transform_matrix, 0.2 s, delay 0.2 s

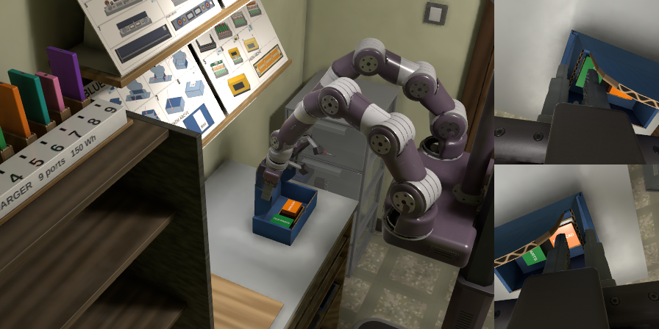R 518 -83 177, 20 -4 -98, -18 -98 0, 20. L 519 101 177, 21 4 -98, 18 -98 0, 20. Base. Camera -89 1360 1347, 38 -70 -60, -88 -47 -1
right matrix: 0.963 -0.178 0.202 0.518 -0.174 -0.984 -0.041 -0.083 0.206 0.005 -0.978 0.177; gripper: 0.020
left matrix: 0.962 0.179 0.207 0.519 0.174 -0.984 0.040 0.101 0.211 -0.002 -0.978 0.177; gripper: 0.020
base: 0.000 0.000 0.000

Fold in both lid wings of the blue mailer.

right matrix: 0.873 0.454 0.180 0.523 0.444 -0.891 0.092 -0.114 0.203 -0.001 -0.979 0.196; gripper: 0.030
left matrix: 0.868 -0.460 0.187 0.523 -0.450 -0.888 -0.095 0.132 0.209 -0.002 -0.978 0.196; gripper: 0.030
